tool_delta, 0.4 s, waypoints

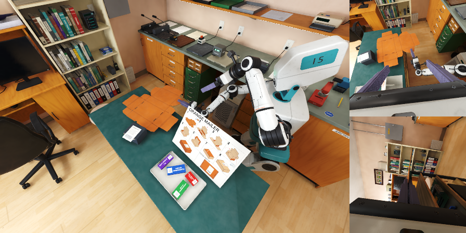R 22 902 931, -79 0 62, 0 100 0, 2. L 201 533 685, -44 77 47, 73 0 69, 128. Base. Camera 920, -1 77 64, 100 2 0

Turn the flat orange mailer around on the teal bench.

R510427496500500500498 L500500500499499499500 B500500500
